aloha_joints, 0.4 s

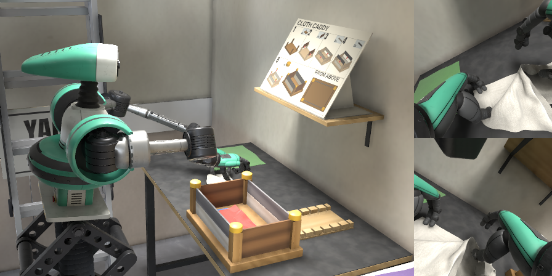R joints 97 3 -118 79 -157 64 -65, 621 94 870, 45 8 -89, 89 -4 44, 59, tips 15 10 124, 24 83 125, 6 84 125, -10 40 66, -22 39 60. L joints 83 54 -96 86 64 -34 50, 613 231 817, 1 -24 -97, -100 0 -1, 40, tips 15 -19 124, 24 -74 125, 7 -75 125, -10 -40 66, -21 -39 60. Torso joints 243. Base. Camera -191 -1497 1660, 37 87 -34, 92 -39 2
[1.444, 0.945, -1.682, 1.503, 1.123, -0.596, 0.870, 0.42, 0.015, -0.019, 0.124, 0.024, -0.074, 0.125, 0.007, -0.075, 0.125, -0.010, -0.040, 0.066, -0.021, -0.039, 0.060, 1.687, 0.044, -2.056, 1.378, -2.744, 1.114, -1.130, 0.61, 0.015, 0.010, 0.124, 0.024, 0.083, 0.125, 0.006, 0.084, 0.125, -0.010, 0.040, 0.066, -0.022, 0.039, 0.060, 0.243, 0.000, 0.000, 0.000]

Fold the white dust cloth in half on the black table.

[1.440, 0.937, -1.685, 1.488, 1.138, -0.594, 0.857, 0.46, 0.015, -0.019, 0.124, 0.024, -0.074, 0.126, 0.006, -0.082, 0.127, -0.010, -0.040, 0.066, -0.021, -0.038, 0.060, 1.732, 0.104, -2.052, 1.486, -2.692, 1.149, -1.167, 0.61, 0.015, 0.009, 0.124, 0.024, 0.083, 0.125, 0.006, 0.084, 0.125, -0.010, 0.040, 0.066, -0.022, 0.039, 0.060, 0.243, 0.000, 0.000, 0.000]
